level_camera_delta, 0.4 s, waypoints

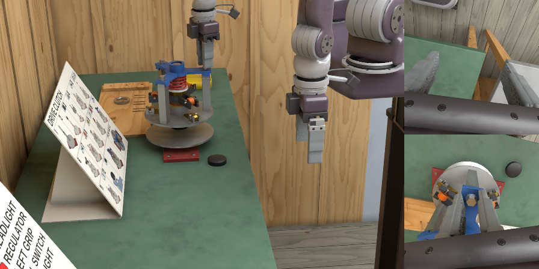R -10 611 1802, 0 100 0, 43 0 -90, 23. L 198 606 1237, 0 100 0, 9 0 -100, 94. Base. Camera 856, -1 42 91, 100 3 0

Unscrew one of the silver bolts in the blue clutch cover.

R500499500500609500500 L500500500500500500500
